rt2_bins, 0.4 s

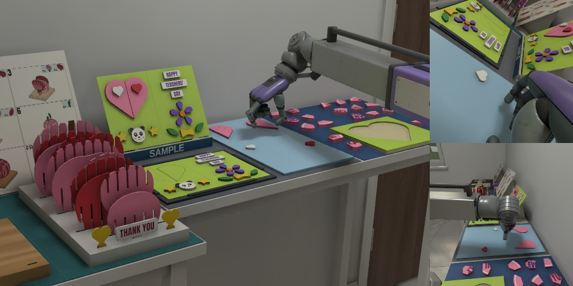R 775 -262 33, 0 1 -100, 43 90 1, 31, tips 15 13 109, 15 82 110, 6 36 86, -8 31 78, -18 32 70. Base. Camera -221 1232 601, 58 -75 -33, -78 -62 2

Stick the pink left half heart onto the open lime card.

0 129 122 128 129 127 132 171 128 128 128 128 128 128 128 128 128 128 128 128 128 128 128 128 128 128
